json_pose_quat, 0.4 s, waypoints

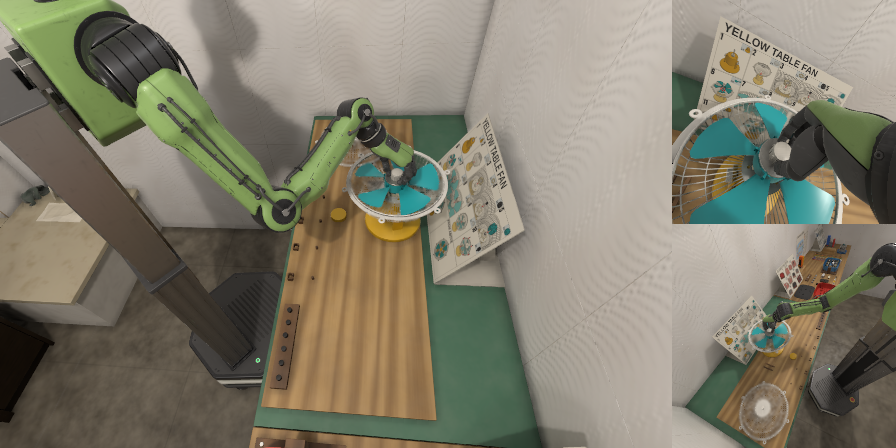R 491 -401 219, 9 5 -99, 43 -90 -1, 23, tips 12 29 124, 22 67 125, 4 65 125, -13 62 122. Base. Camera -77 -792 887, 40 46 -79, 70 -71 -7
{"arm": {"position": [0.491, -0.401, 0.219], "rotation": [0.016, -0.974, -0.221, -0.047], "gripper": 0.023, "thumb": [0.012, 0.029, 0.124], "index": [0.022, 0.067, 0.125], "middle": [0.004, 0.065, 0.125], "ring": [-0.013, 0.062, 0.122]}, "base": [0.000, 0.000, 0.000]}

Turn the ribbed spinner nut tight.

{"arm": {"position": [0.492, -0.402, 0.222], "rotation": [0.046, -0.989, -0.069, -0.122], "gripper": 0.007, "thumb": [0.020, 0.058, 0.113], "index": [0.020, 0.053, 0.120], "middle": [0.004, 0.057, 0.122], "ring": [-0.013, 0.061, 0.122]}}
